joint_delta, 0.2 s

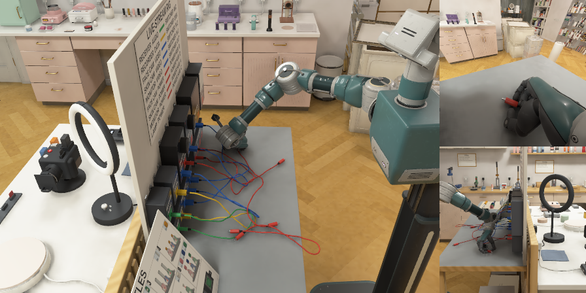R joints 82 49 -119 75 -117 93 11, 522 -466 -3, 31 -44 -85, -81 -59 1, 10, tips 18 29 106, 17 65 108, 6 43 74, -10 40 66, -21 39 60. Torso joints 739. Base. Camera 577 899 972, 0 -81 -58, -100 3 -3

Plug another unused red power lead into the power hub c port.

R499501494513482505528494t500504500i501496500m500500500r500500500l500500500 B500500500
